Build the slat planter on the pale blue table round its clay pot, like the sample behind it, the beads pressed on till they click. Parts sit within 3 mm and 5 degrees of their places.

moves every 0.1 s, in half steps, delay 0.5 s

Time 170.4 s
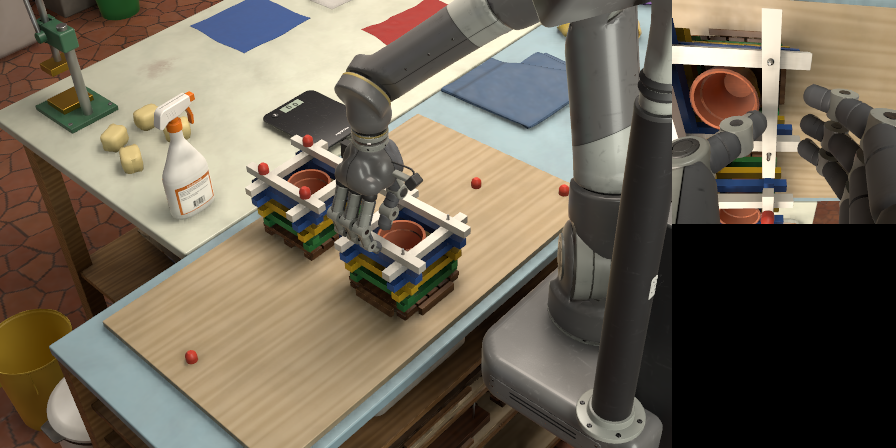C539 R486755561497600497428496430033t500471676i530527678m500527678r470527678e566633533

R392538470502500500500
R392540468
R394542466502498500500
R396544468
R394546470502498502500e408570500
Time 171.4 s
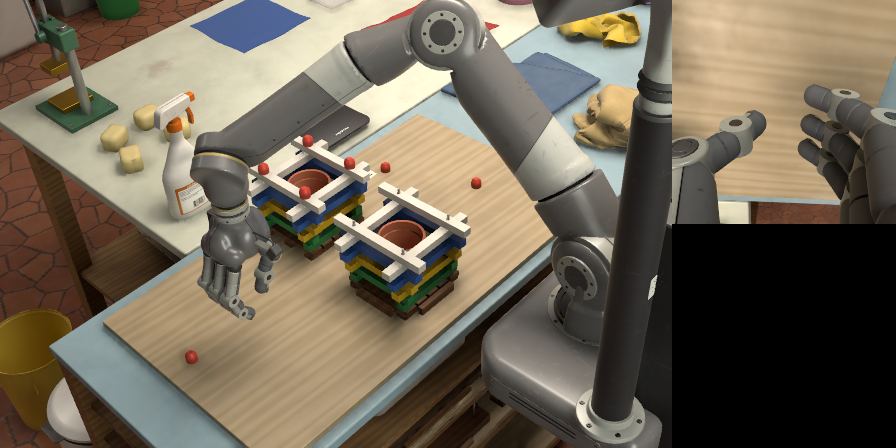C539 R429775543501600499430500429033t500470675i530527678m500527678r470527678e517663551

R474520494
hold
hold
hold
R500500502
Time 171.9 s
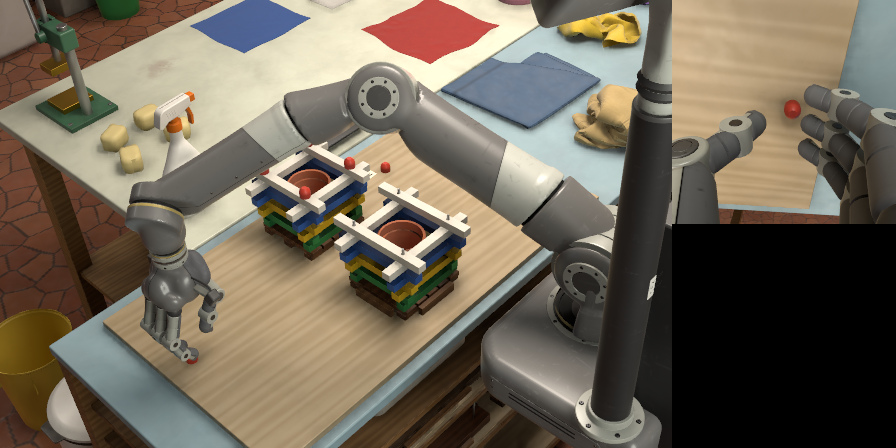C539 R407788536502600500430501428033t500470675i530527678m500527678r470527678e499680545

R500510502
R500526502
R500536500
R500534500
R500524500
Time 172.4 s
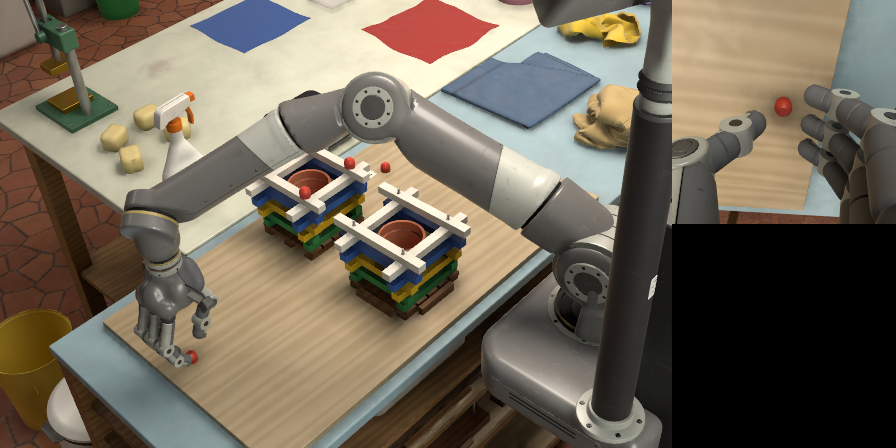C539 R405789536500600500430500428033t500470675i530527678m500527678r470527678e496683544

R500510500
R500502500
hold
hold
Rt500508500i500492500m500491500r500491500
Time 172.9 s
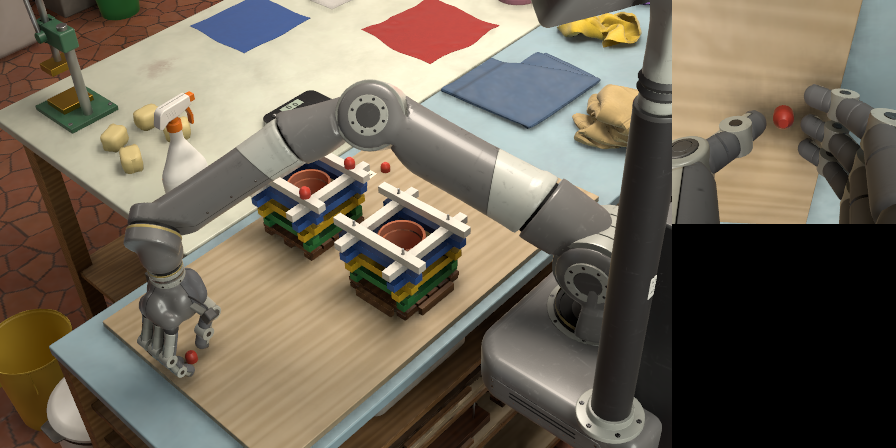C539 R405797536500600500430500428033t500470675i530527678m500527678r470527678e495687544

Rt500501500i500499500m500499500r500499500
Rt500504499i500498499m500497499r500497499
Rt500507498i500496499m500496499r500496499
Rr500495499
Rt500503501i500496500m500496500r500496500
Rt500496502i500497501m500501501r500496501
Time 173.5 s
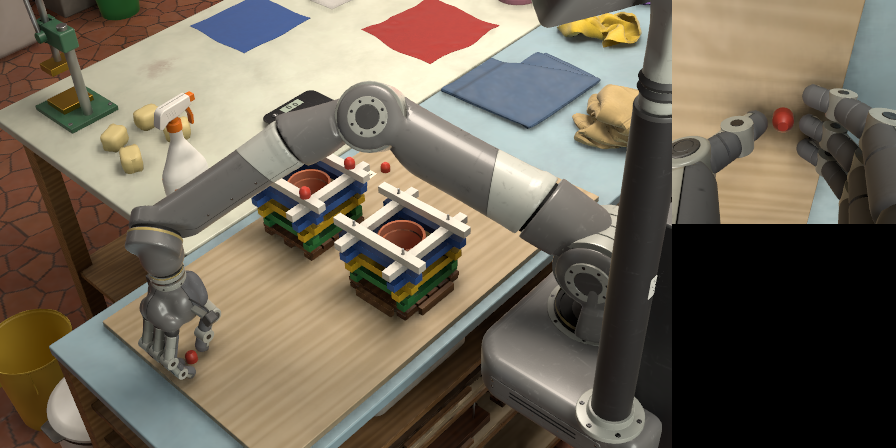C539 R405798536500600500430500428025t500474676i530523678m500522678r470523678e494687544

Ri500497501
Rt500501500i500501500m500499500r500501500
Rt500506499i500499499m500496499r500499499
Rt500508498i500498499m500495499r500498499
Rt500507498
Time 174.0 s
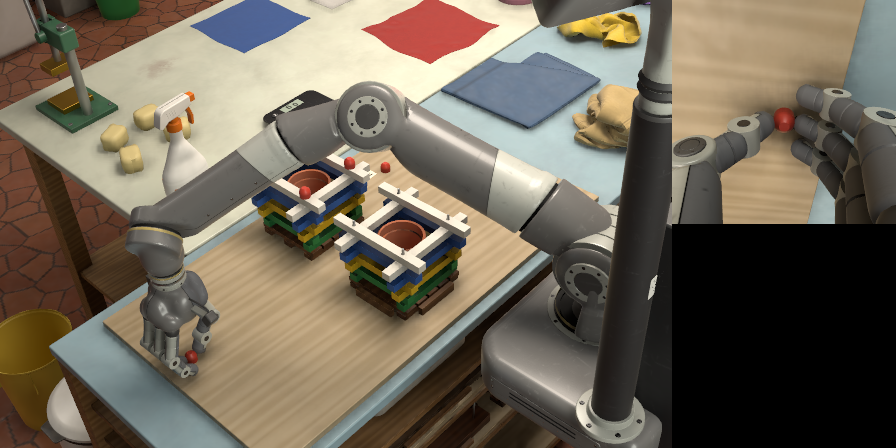C539 R405798536500600500430500428020t500478675i530519678m500520678r470518678e494687544

Rm500495498
Rm500494498r500498499
Ri500499500m500493498
hold
hold
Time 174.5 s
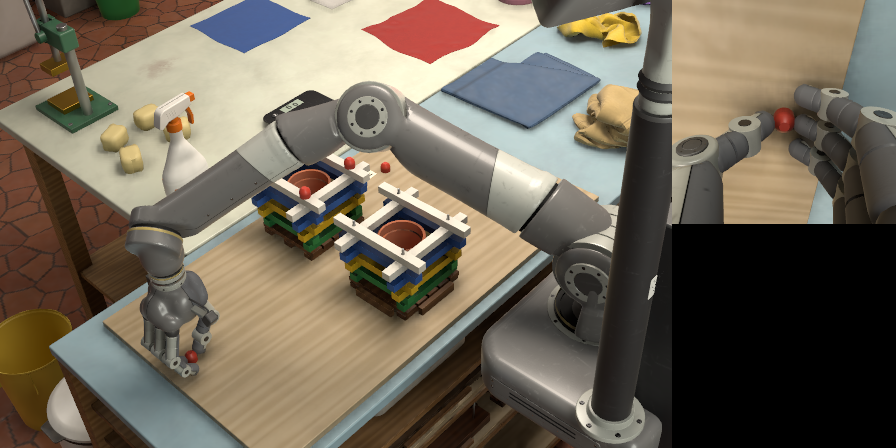C539 R405798536500600500430500428017t500480675i530517677m500520678r470516677e494687544

R500482500
R504458502
R518428510
R538408520498500502500
R562408532e572426530
R582422544498500500500
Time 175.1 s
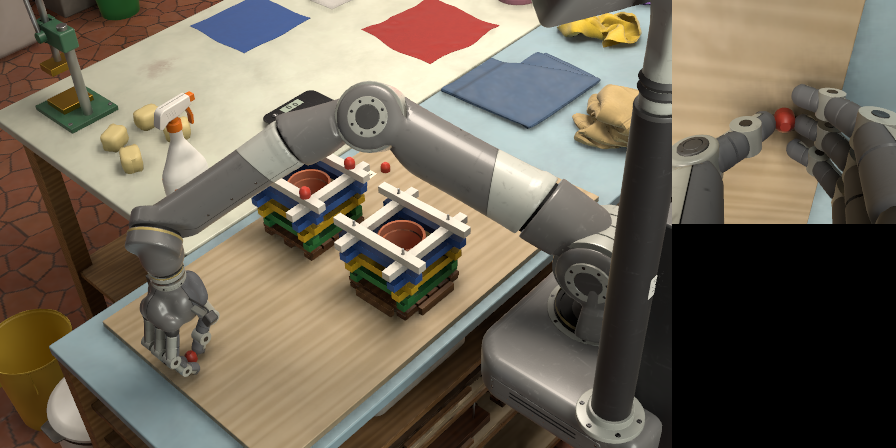C539 R405796536500600500430500428017t500480675i530515677m500520678r470514677e495686544

R592438550496500500500
R598446552496500500500
R602452554498500500500
R604456556498500500500
R606462558496500500500
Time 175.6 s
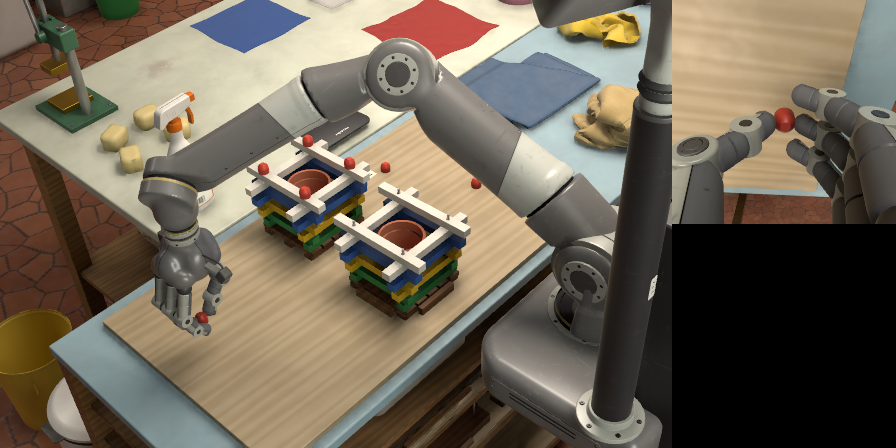C539 R415776542498600500430499428017t500480675i530515677m500520678r470514677e506672548

R606466558496500500500e596456502
R606468558e592462494
R608472558498500500500
R606478556
R598482552498500500500
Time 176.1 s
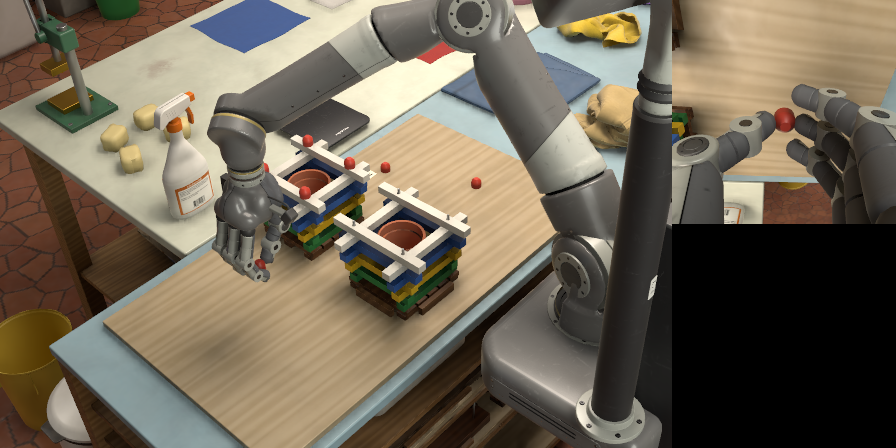C539 R446761559496600497431495428017t500480675i530515677m500520678r470514677e538650552

R574492540
R546500526498500498500
R520504512
hold
hold
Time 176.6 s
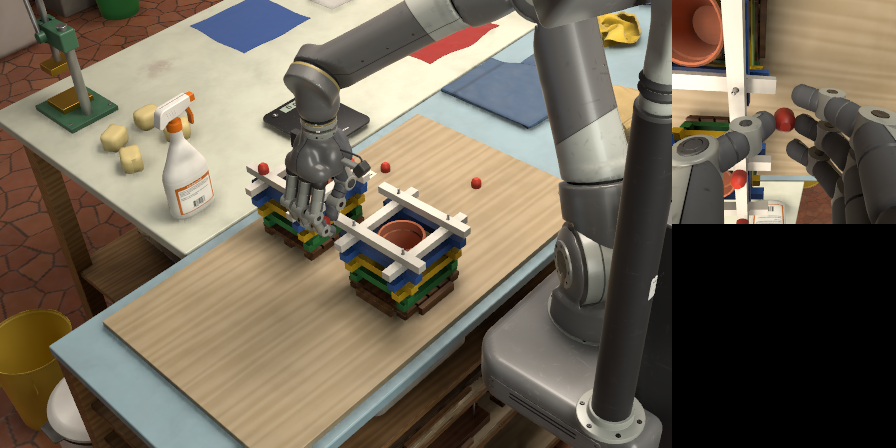C539 R472754573495600496431493428017t500480675i530515677m500520678r470514677e558642549

hold
R504504500
R508508500
R506510498
R504510498
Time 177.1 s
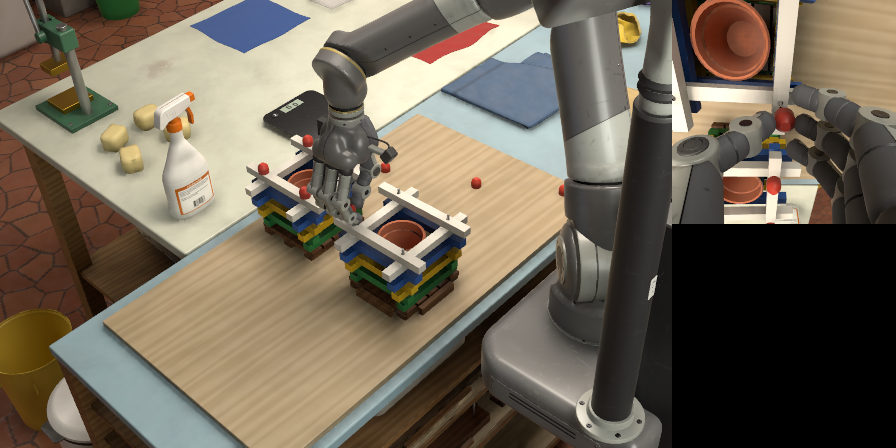C539 R481754578495600495431493428017t500480675i530515677m500520678r470514677e565640547

R502510500
R502508500
R500510500
R500512500
R500510500
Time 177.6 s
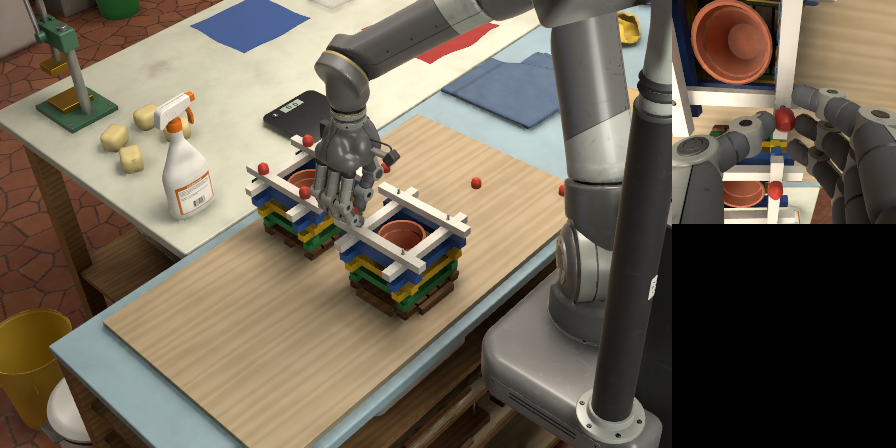C539 R482756578495600495431493428017t500480675i530515677m500520678r470514677e565640547

R500506500t500503499m500494498
Rt500501500m500498500
Rt500499500i500501500m500501500r500501500
Rt500498500i500503500m500502500r500503500
Rt500496500i500504500m500503500r500504500
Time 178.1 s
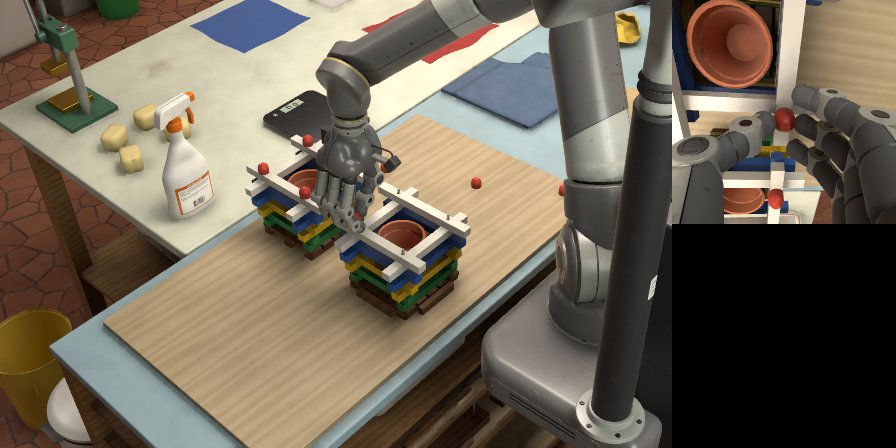C539 R482759578495600495431493428017t500480675i530515677m500520678r470514677e564641548

Ri500504500m500503500r500504500
Ri500504500r500505500
Ri500504500m500501499r500505501
Rt500499500i500503501
hold
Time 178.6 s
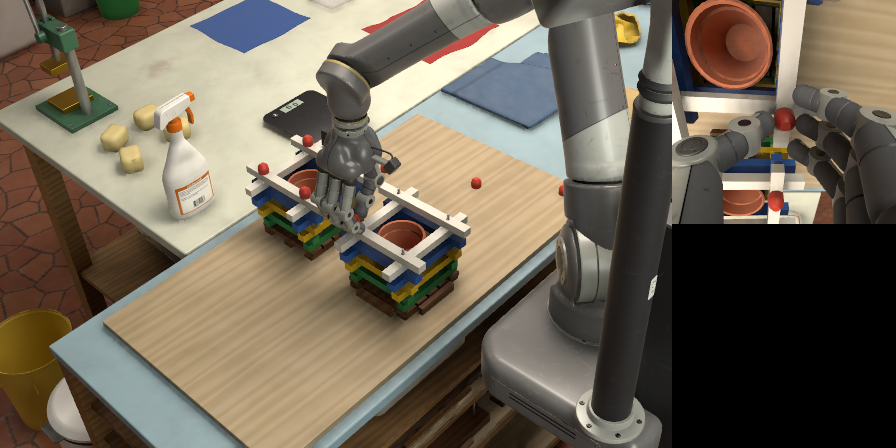C539 R482759578495600495431493428021t500478675i530518677m500522679r470516677e564641548

Rt500499500r500502501
hold
hold
R500490498500500502500
R500480498498500502500t500503500i500496500m500496500r500496500
R500480498498500502500t500504500i500495500m500495500r500495500
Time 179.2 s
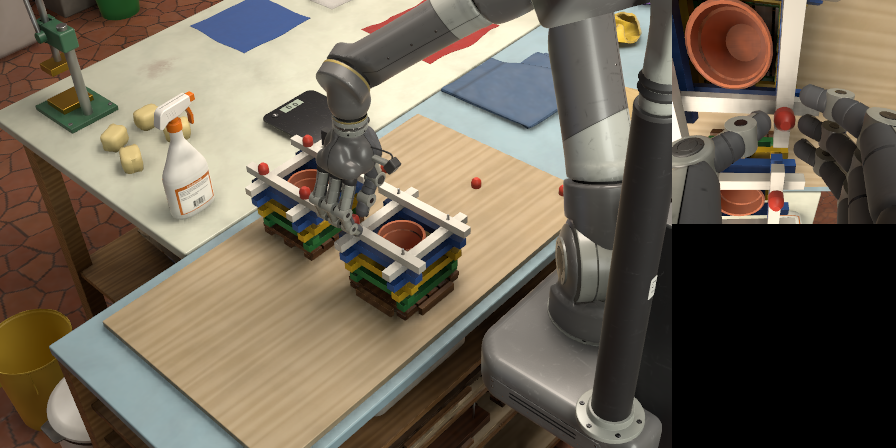C539 R482759578495600495431493428026t500475676i530523678m500524678r470523678e564641548

R498486500t500504500i500495500r500495500
R500492500i500499500m500499500r500498500
Rt500512496i500494498m500494498r500494498
R500500500t500503499i500498499m500498499r500498499
Rt500509496i500494498m500494498r500494498
Rt500500502i500497501m500498501r500497501
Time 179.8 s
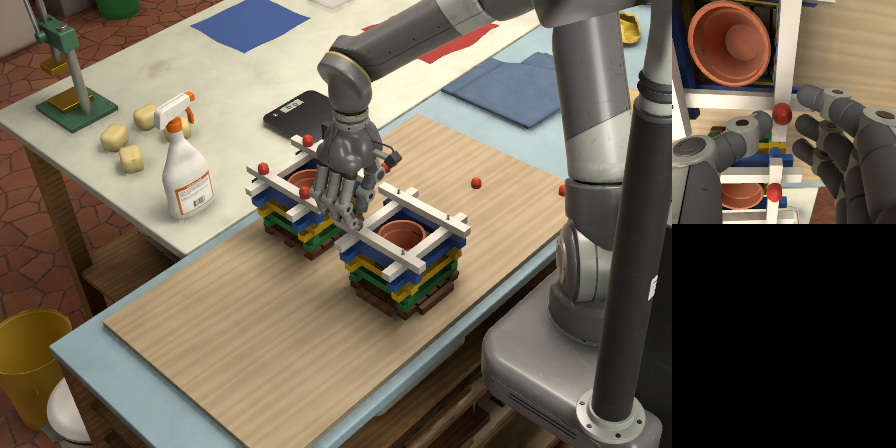C539 R482755577494600494431491428019t500478676i530519678m500520678r470519678e566639546

hold
Rt500499502i500498501m500498501r500498501
Rt500502501i500496500m500496500r500496500
Rt500503500i500495500m500496500r500495500
Rt500504500m500496500
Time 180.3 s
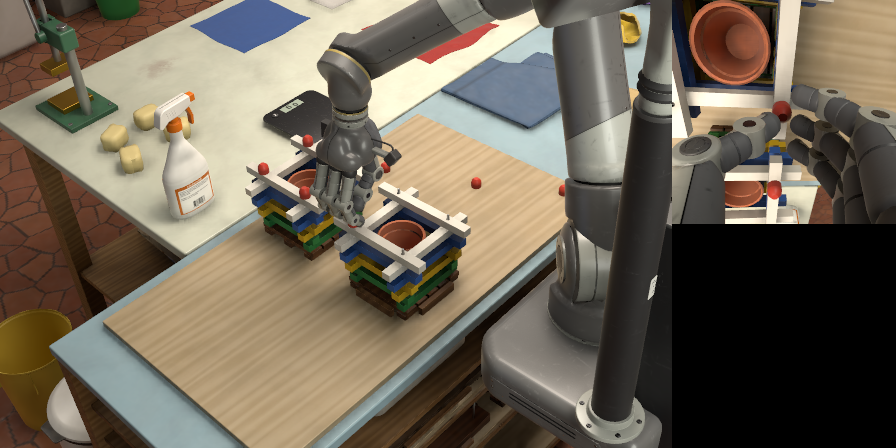C539 R482755577494600494431491428006t500486673i530513677m500515677r470513677e566639546

Rt500504500i500497500m500496500r500497500
Ri500498500m500496500r500498500
R500506500t500503499i500498499m500498499r500498499
R502512500t500515493i500491497m500492497r500491497
R504514500t500511495i500494498m500494498r500494498
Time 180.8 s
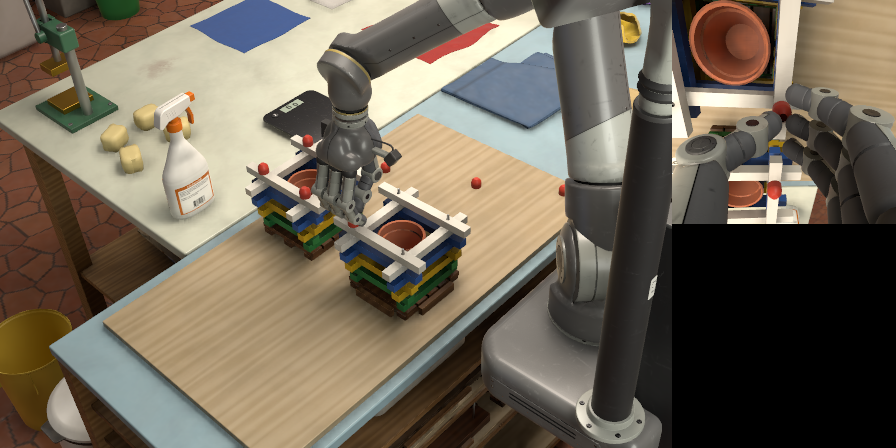C539 R482755577494600494431491428001t500487675i530509678m500511678r470509678e566639546

R506516500t500507497i500497499m500495498r500497499
R506522498t500502499i500502501m500496499r500502501
R506526498t500501500i500503501r500503501
hold
R504520498498500498500
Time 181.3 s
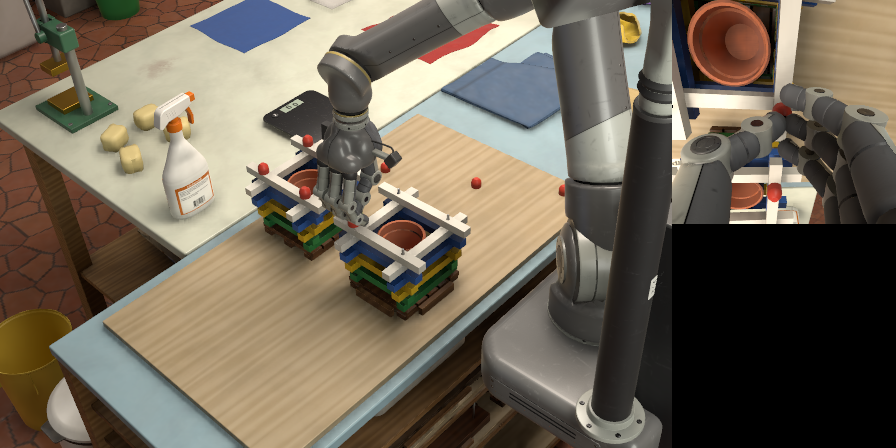C539 R482756577494600494431491428000t500491674i530502676m500511678r470502676e566640547

hold
hold
R504502496e504502504
R504482500m500494499
R504454512m500499499
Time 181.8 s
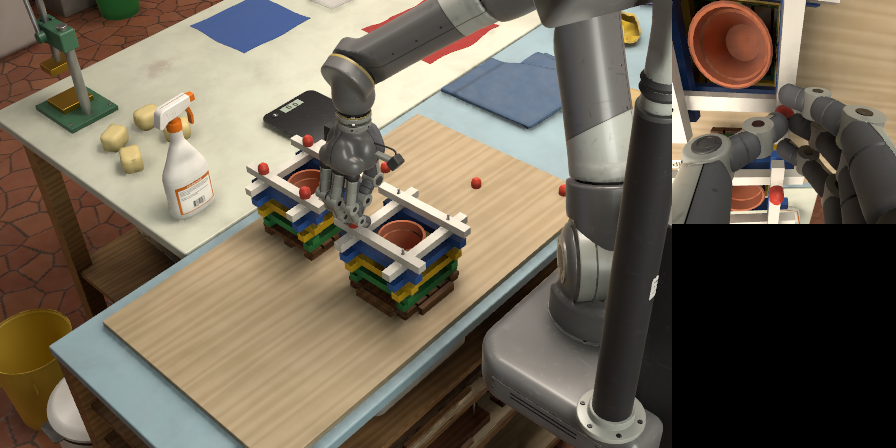C539 R483757577493600494431491428000t500492674i530504677m500514679r470504677e566640547

R506430532502500498500t500496500i500507500m500506500r500507500
R512440564502502498500t500486501i500516501m500513500r500516501
R518466596t500481501i500521501m500516500r500521501
R522490614500502498500t500484501m500510500
R522504616502504496500
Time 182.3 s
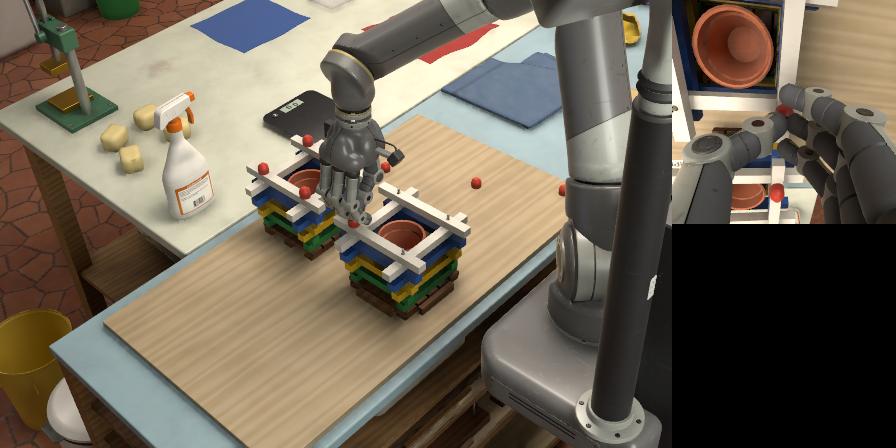C539 R483754578494600494431491428000t500491675i530504677m500511679r470504677e567640546

R520516612t500495500
R520526612504502498500i500502500
R522534612504502498500r500501500
R520538608504502498500e490556562
R518546606504502498500e488562562
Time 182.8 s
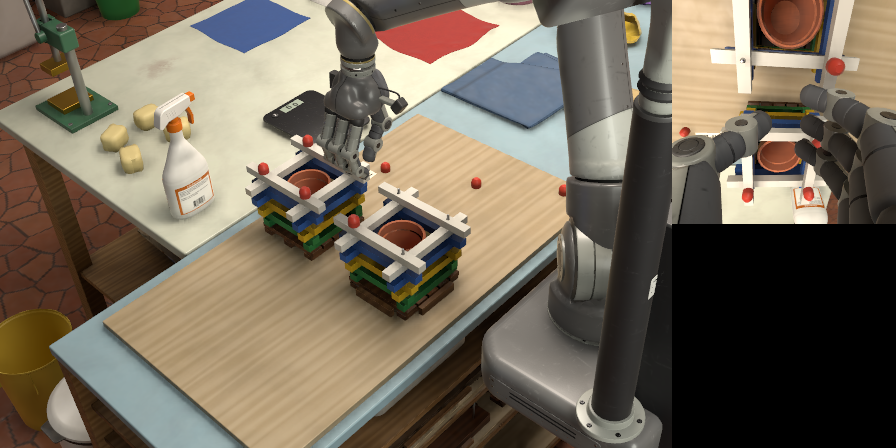C539 R488743604496600495429493430031t500473676i530525678m500527679r470525678e568644554

R518552602504504498500e482564556
R518560598504504498500e480568552
R516566594504502498500
R514574588506502498500
R512584578
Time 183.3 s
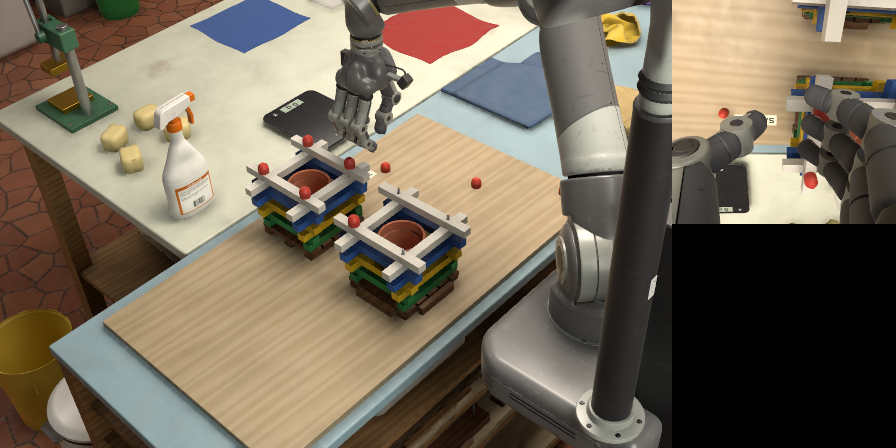C539 R493753635498600497428496431033t500471676i530527678m500527679r470527678e565659571

R510590560
R508592544
R504572526504500500500
R500546510
R498520502
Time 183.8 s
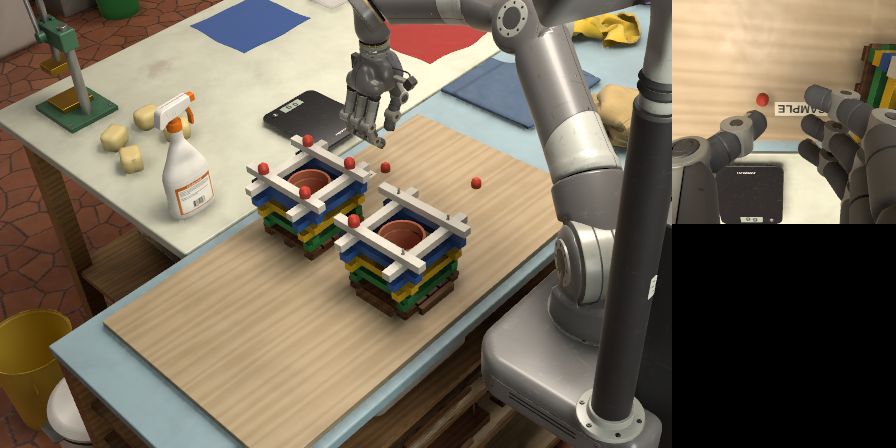C539 R497773660500600499426499433033t500471676i530527678m500527679r470527678e557681585

hold
hold
R500500500
R500504500
R500518500
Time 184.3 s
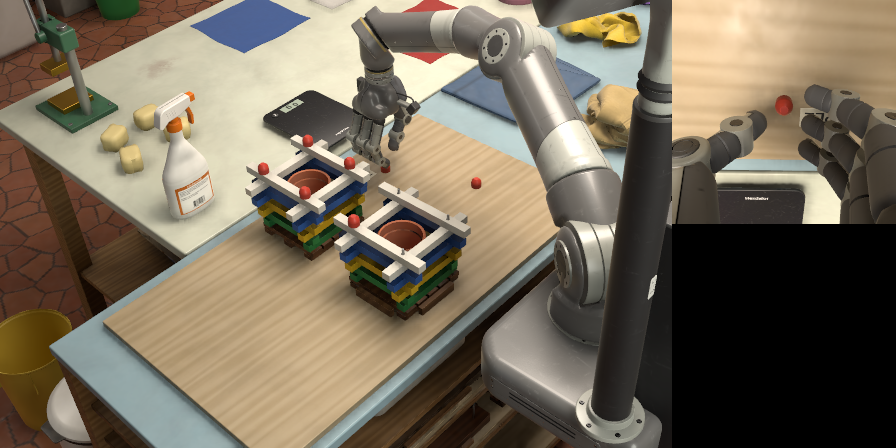C539 R499789666500600500426500433033t500471676i530527678m500527679r470527678e554692590

R500532498
R500534498
R500528500
R500518500e502516508
R498508500
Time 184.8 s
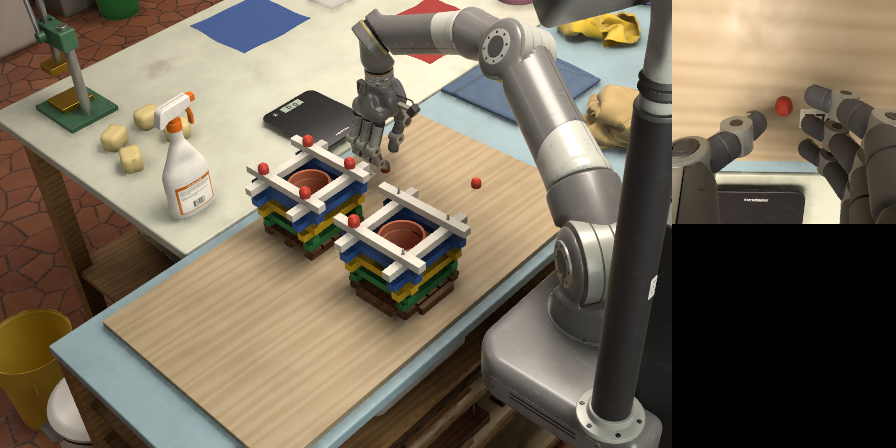C539 R499790667500600500426500433033t500471676i530527678m500527679r470527678e555692590

hold
R500500500
Rt500504500i500496500m500495499r500496500
Rt500511500i500489500m500489499r500489500
Rt500502500i500499500m500498500r500499500
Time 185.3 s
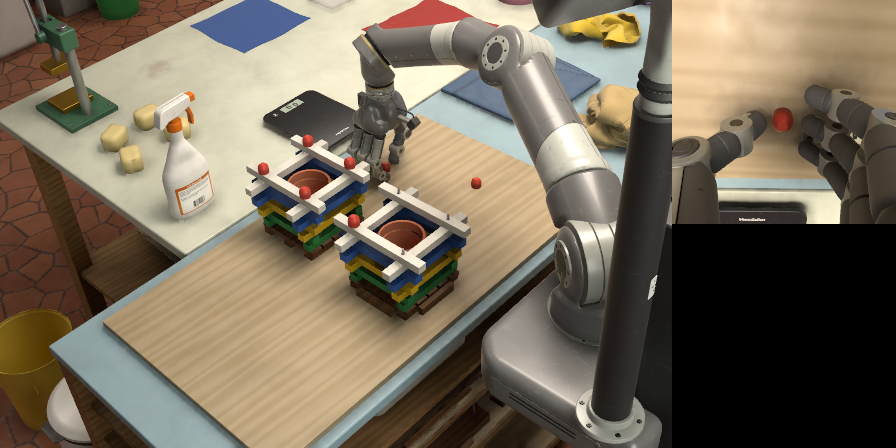C539 R498798666500600500426500433033t500471676i530527678m500527678r470527678e555697591

Rt500506498i500498499m500497499r500498499
Rt500507498i500497499m500496499r500497499
hold
hold
Rt500503499m500495499
Rt500503499i500499500m500494499r500499500
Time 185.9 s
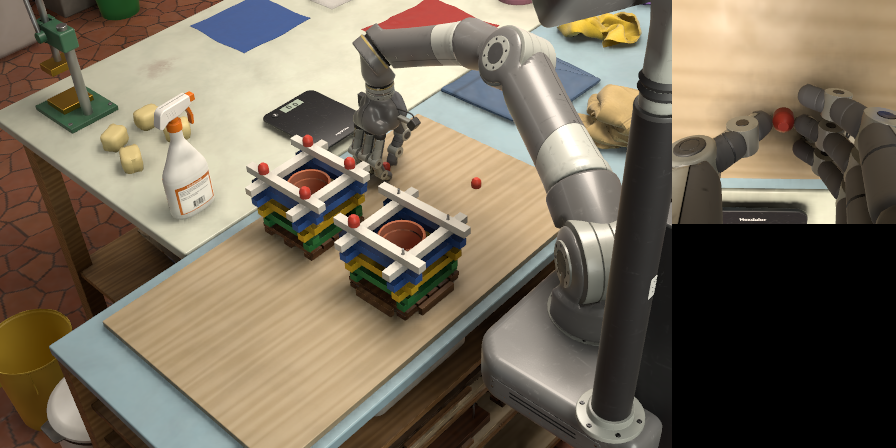C539 R498798667500600500426500433020t500477676i530521678m500520678r470521678e555697591

hold
hold
R500482500t500504499r500499500
R500460496
R502430484498500500500i500499500m500494498
R502408468
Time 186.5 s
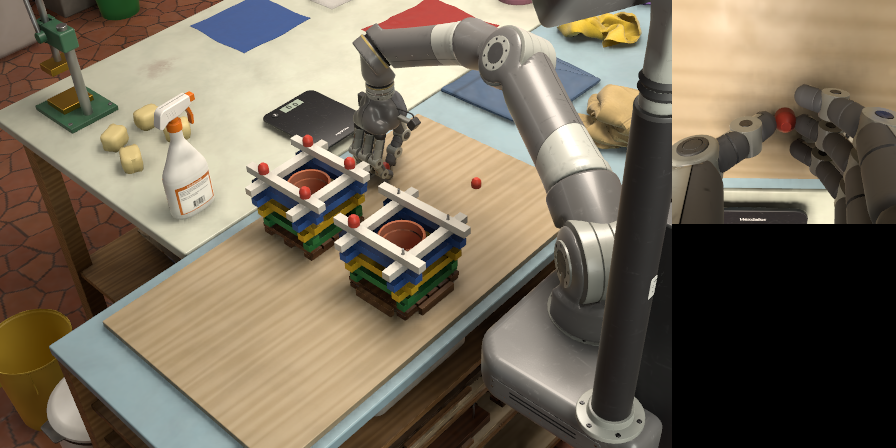C539 R498798667500600500426500433017t500480675i530518677m500520678r470518677e555697591

R502404442498500502500m500493498
R504414418
R506428404496500502500e548410452
R504438398e546420450
R506446394496500502500
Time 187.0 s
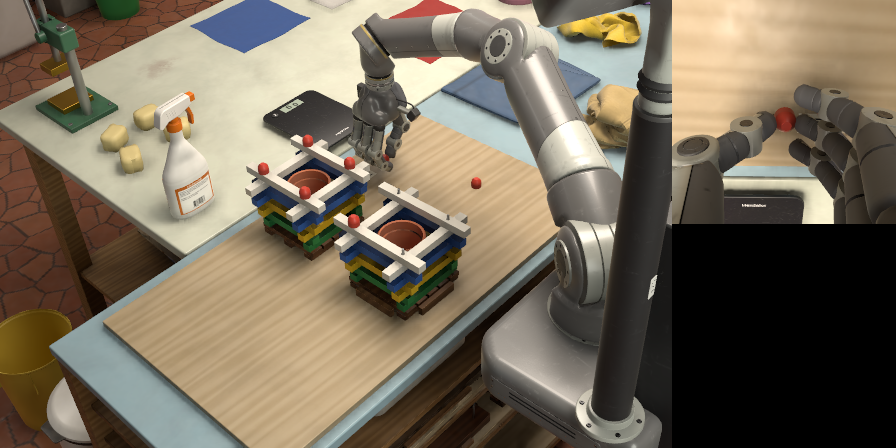C539 R499786664499600500426499433017t500481675i530517677m500520679r470517677e557686588

R506452388496500502500
R506458386494500502500
R504462384494500502500
R504470386496500502500
R504476394496500502500
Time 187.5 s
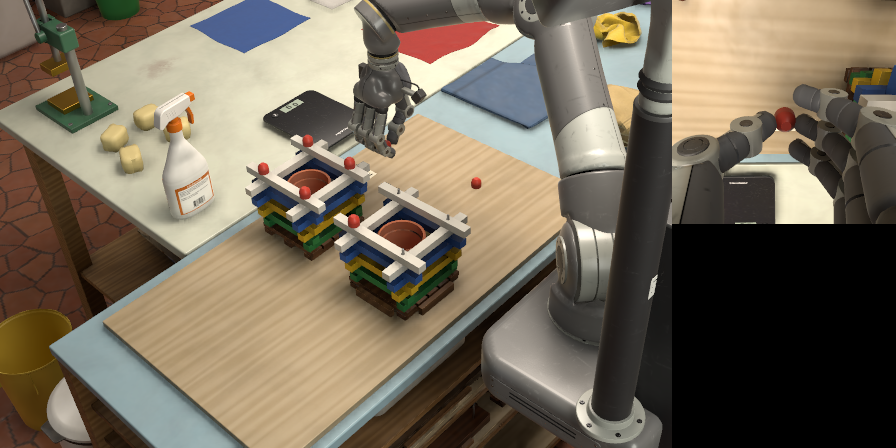C539 R500765640497600499426497433017t500481675i530517677m500520678r470517677e570661573

R504488420
R502498450
R500502478
hold
hold
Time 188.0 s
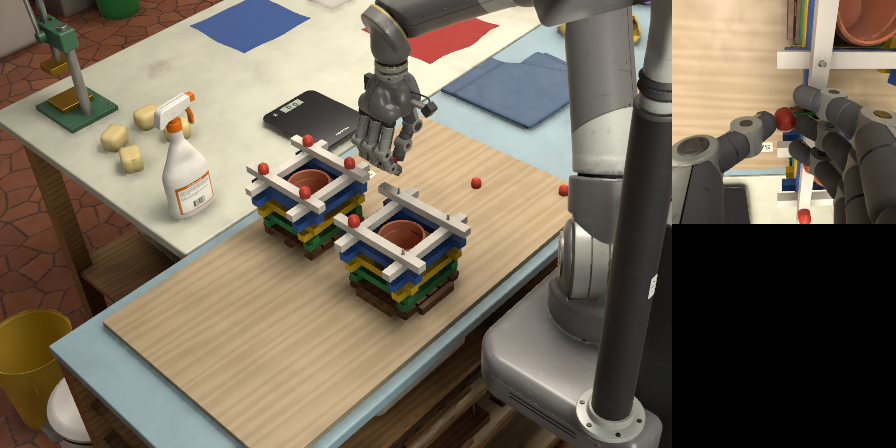C539 R502755608495600497426494433017t500481675i530517677m500520678r470517677e576643553

R500500500
hold
R504504500
R508508500
R506512500
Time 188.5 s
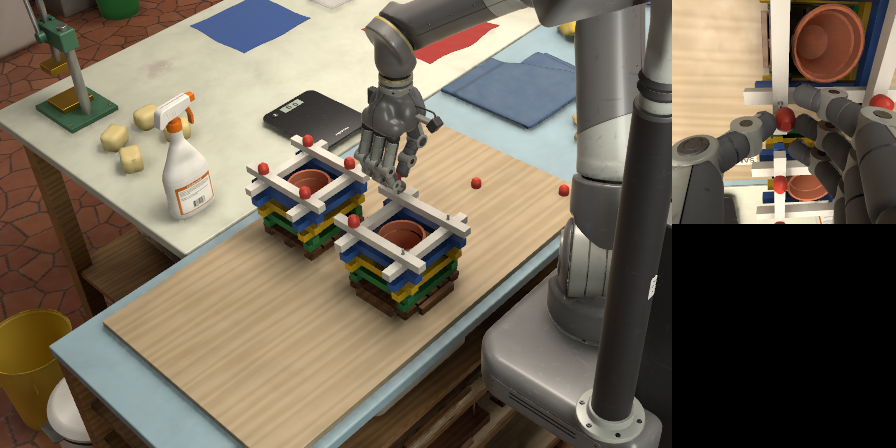C539 R502754599495600496426493433017t500481675i530517677m500520678r470517677e576640549

R504512498
R502510500
R502508500500500502500
R500510500
R500512500
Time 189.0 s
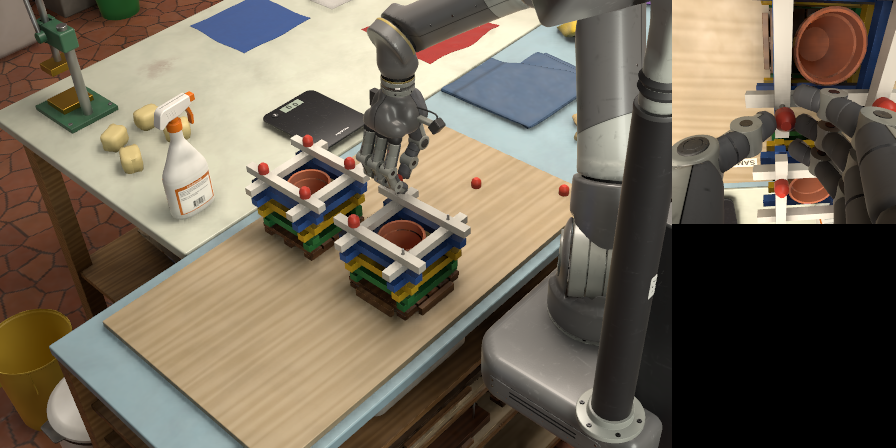C539 R503755599495600495426493433017t500481675i530517677m500520678r470517677e577641549

R500510500
R500506500t500503499m500494498
R500504500t500501500m500498500
Rt500499500i500501500m500501500r500501500
Rt500498500i500503500m500502500r500503500
